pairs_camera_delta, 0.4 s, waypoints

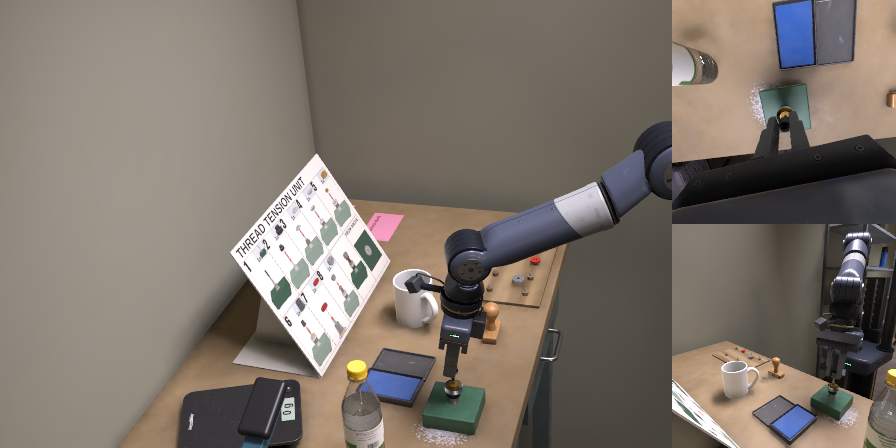R 196 241 1554, -6 85 52, 22 -50 84, 17. Camera 1103, -10 -87 -49

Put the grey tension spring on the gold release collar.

position x=+2 y=+9 z=+5 rotation rx=-0.1 ry=+0.2 rz=-0.2 grip=-6
